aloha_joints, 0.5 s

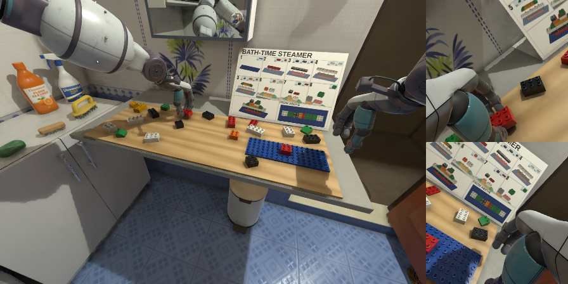R joints 128 65 -80 122 64 -83 63, 714 -282 102, 0 0 -100, 99 -13 0, 58, tips 21 19 153, 34 97 154, 9 97 154. L joints -14 145 27 90 108 -21 28, 905 276 41, 5 -1 -100, -97 26 -5, 25, tips 22 -35 153, 34 -81 154, 9 -81 154. Torso joints 277. Base. Head 11 38. Camera 263 16 388, 77 16 -61, 20 -98 0
[-0.237, 2.529, 0.466, 1.578, 1.877, -0.360, 0.481, 0.21, 0.022, -0.035, 0.153, 0.034, -0.081, 0.154, 0.009, -0.081, 0.154, 2.232, 1.142, -1.391, 2.124, 1.113, -1.448, 1.106, 0.48, 0.021, 0.019, 0.153, 0.034, 0.097, 0.154, 0.009, 0.097, 0.154, 0.277, 0.000, 0.000, 0.000, 0.198, 0.660]

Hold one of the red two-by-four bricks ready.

[-0.268, 2.509, 0.505, 1.577, 1.799, -0.382, 0.527, 0.09, 0.025, -0.070, 0.141, 0.031, -0.064, 0.149, 0.008, -0.064, 0.147, 2.230, 1.142, -1.392, 2.124, 1.111, -1.446, 1.106, 0.48, 0.021, 0.019, 0.153, 0.034, 0.097, 0.154, 0.010, 0.097, 0.155, 0.278, 0.000, 0.000, 0.000, 0.198, 0.660]
